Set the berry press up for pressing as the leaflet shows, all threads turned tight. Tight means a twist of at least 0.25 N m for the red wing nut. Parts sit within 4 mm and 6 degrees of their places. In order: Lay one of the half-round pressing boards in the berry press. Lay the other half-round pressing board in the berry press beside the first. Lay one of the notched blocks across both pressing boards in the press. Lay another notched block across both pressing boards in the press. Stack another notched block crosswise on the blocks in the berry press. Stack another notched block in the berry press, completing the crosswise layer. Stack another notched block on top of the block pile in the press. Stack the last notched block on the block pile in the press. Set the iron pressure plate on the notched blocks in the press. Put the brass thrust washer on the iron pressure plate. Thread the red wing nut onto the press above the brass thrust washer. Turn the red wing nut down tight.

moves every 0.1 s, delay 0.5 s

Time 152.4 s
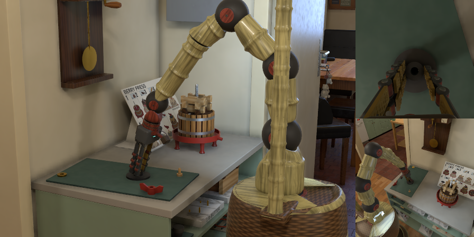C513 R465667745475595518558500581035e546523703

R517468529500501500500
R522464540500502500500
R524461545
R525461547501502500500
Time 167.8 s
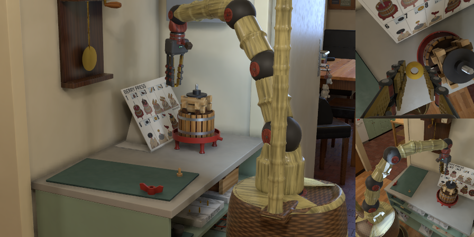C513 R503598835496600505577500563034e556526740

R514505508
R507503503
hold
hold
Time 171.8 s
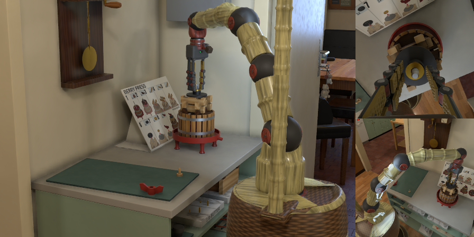C513 R522608848500600500577500563042e561532750

R500483498
R500476498
R498477488501499500500
R492486469501498500500
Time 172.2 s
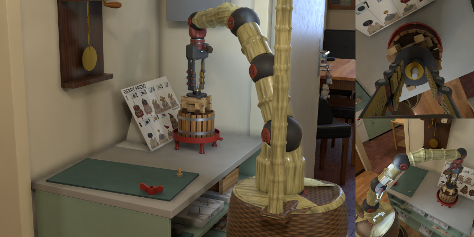C513 R522607848500600499577501563042e561532750

R487494452503497501503
R483500443506496503500
R483506440508495505500
R483512441509495507500
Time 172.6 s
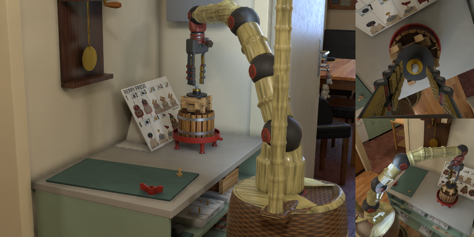C513 R521599847500600500577500564045e561531749

R483516442510494508500
R483517443511494509500
R483518443509494509500e521488451
R483519443505493507500e518492462
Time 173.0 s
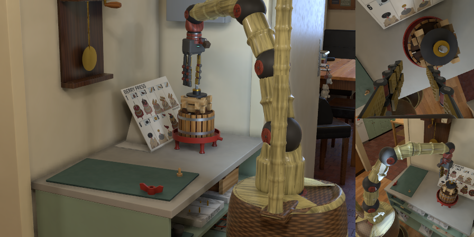C513 R515600824496600508573498568048e566518726

R483520443501493505500e514496471
R483521443499493503500e511500478
R483521444498492502500e509500483
R484521444497492502500e507501487
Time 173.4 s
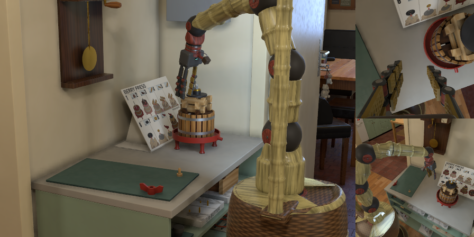C513 R508608800482596523568495573048e576511701

R484522444497493501500e507501491
R484523444497493501500e504502495
R484524445495492499500e498501500
R484525445493492495500e489502507
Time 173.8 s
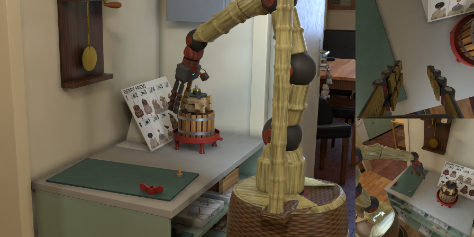C513 R500618775475594522560497580048e582510689

R484527446492493491500e478502512
R484528446492494488500e469503514
R485528446492494487500e463505513
R485529447493494488500e460507510
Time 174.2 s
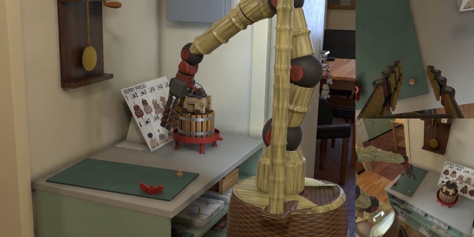C513 R494628751473595517551500586048e585510686

R486528451495495491500e460508506
R487526457496496494500e464508502
R490523464497496496500e470508500
R491519471498497498500e475508499
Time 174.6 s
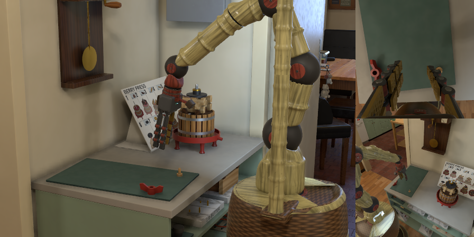C513 R487641728488599506543500590048e574512690

R492515478e480507498
R494512485e484506499
R497508492e489505500
Re494503501
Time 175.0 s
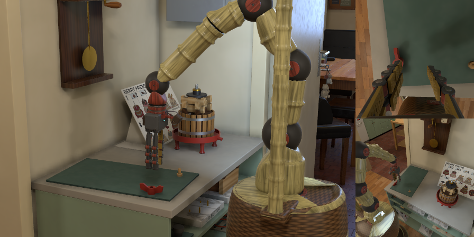C513 R482653709499600501537499593048e560515690

hold
hold
R501498500
hold
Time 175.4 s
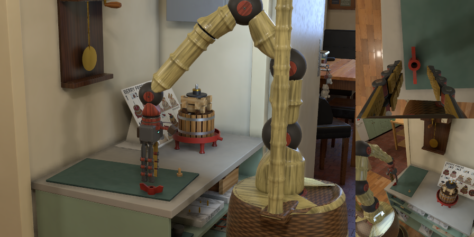C513 R479659701500600501536499593048e554517689

R501498501
hold
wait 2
R502506501500499500500
R502514502
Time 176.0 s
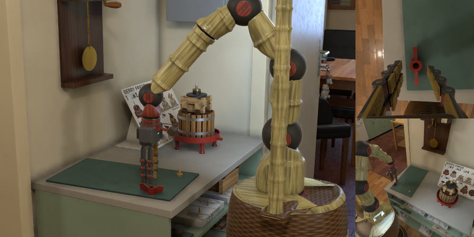C513 R479659701500600500536500593048e554517690

R502519502
R501519501500500500460
R502516500500500500460
R501510500500500500460
